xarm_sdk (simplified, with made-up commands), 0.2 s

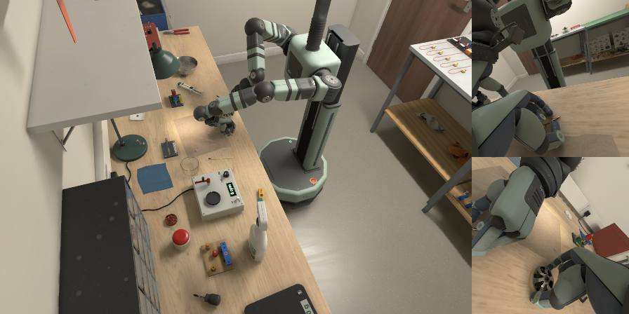R 493 23 14, 0 0 -100, 92 -39 0, 30, tips 12 8 104, 13 64 105, 5 38 52, -8 36 47. L 510 157 -2, -23 40 -89, 86 50 0, 6, tips 14 -26 90, 15 -53 92, 5 -37 62, -9 -34 55. Base. Camera 832 1123 1115, -21 -58 -79, -95 32 2
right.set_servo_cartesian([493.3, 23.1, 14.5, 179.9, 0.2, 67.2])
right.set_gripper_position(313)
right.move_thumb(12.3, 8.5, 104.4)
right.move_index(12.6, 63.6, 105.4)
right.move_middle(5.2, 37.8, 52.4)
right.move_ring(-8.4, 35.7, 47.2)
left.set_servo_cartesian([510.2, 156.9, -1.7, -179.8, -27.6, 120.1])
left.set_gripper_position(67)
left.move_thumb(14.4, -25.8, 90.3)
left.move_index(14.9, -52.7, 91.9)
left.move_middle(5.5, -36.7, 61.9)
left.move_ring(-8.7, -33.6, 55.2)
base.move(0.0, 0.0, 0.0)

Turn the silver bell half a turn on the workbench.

right.set_servo_cartesian([493.3, 23.2, 14.6, 179.9, 0.3, 79.2])
right.set_gripper_position(150)
right.move_thumb(13.7, 21.8, 102.9)
right.move_index(14.6, 50.8, 102.4)
right.move_middle(5.2, 37.8, 52.3)
right.move_ring(-8.3, 35.8, 47.1)
left.set_servo_cartesian([510.3, 157.1, 2.3, -179.8, -27.6, 120.1])
left.set_gripper_position(70)
left.move_thumb(14.3, -26.2, 90.3)
left.move_index(14.9, -52.7, 90.9)
left.move_middle(5.5, -36.9, 62.0)
left.move_ring(-8.8, -33.6, 55.3)
